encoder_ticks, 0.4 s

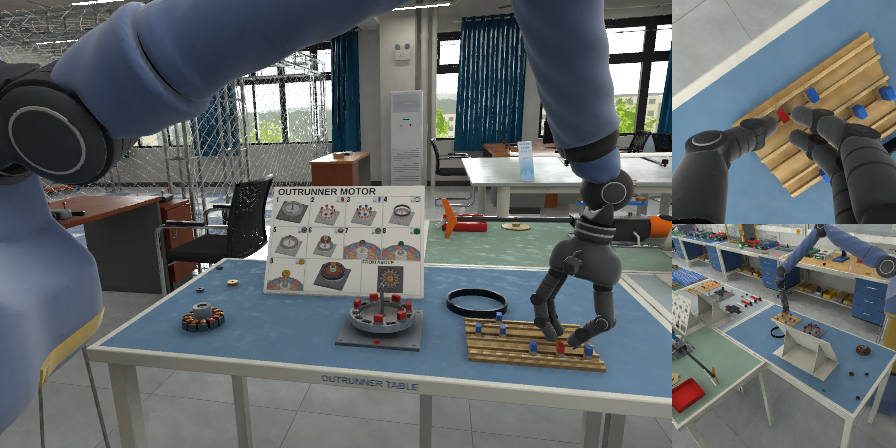R joints 22 116 -69 91 -45 33 37, 274 -959 50, 3 16 -99, 73 68 13, 14, tips 0 -19 177, 15 18 178, -15 17 178. Torso joints 656. Base. Camera -493 -601 441, 97 6 -23, 6 -100 -4
2297,3372,1268,3080,1532,2424,2465,14,0,-19,177,15,18,178,-15,17,178,656,0,0,2048

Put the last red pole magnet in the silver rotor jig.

2299,3359,1258,3076,1542,2413,2468,4,0,-15,177,15,14,178,-15,13,178,656,0,0,2048
